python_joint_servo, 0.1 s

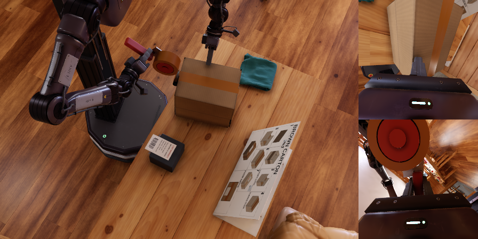R joints -8 77 -63 125 0 31 -33, 211 -66 295, 16 97 -17, -63 -3 -78, 22. L joints 83 35 -122 95 -23 9 -29, 455 16 213, 3 -59 -80, 3 -80 59, 0. Torso joints 933. Base. Camera 593 -910 1624, -12 40 -91, 96 28 0
right.servo_j([-0.136, 1.352, -1.095, 2.186, -0.002, 0.549, -0.578])
right.gripper.move(0.022)
left.servo_j([1.441, 0.607, -2.124, 1.660, -0.394, 0.153, -0.505])
left.gripper.move(0.000)
torso.move(0.933)
base.move(0.000, 0.000, 0.000)

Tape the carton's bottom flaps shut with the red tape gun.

right.servo_j([-0.120, 1.361, -1.075, 2.202, -0.005, 0.536, -0.525])
right.gripper.move(0.012)
left.servo_j([1.436, 0.598, -2.128, 1.651, -0.400, 0.154, -0.502])
left.gripper.move(0.004)
